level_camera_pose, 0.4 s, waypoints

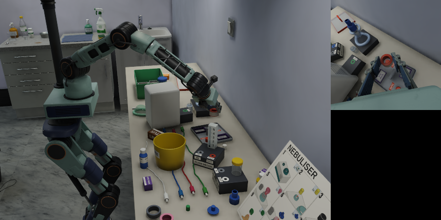R 212 663 1391, 34 70 62, 88 -1 -48, 41. Base. Camera 793, -1 43 90, 100 2 0
R553666598534570562588499452041 B500500500

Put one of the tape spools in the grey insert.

R555676603530570565591499459035
